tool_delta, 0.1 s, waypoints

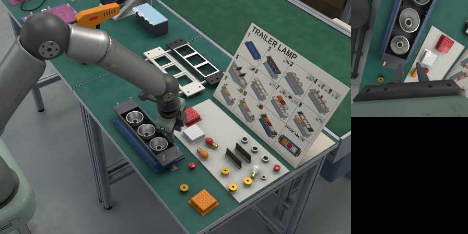R 5 986 923, 12 98 16, 42 -20 89, 36. Base. Camera 1089, 1 70 71, 100 -1 0

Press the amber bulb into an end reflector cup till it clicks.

R451512505495543536500 B500499500
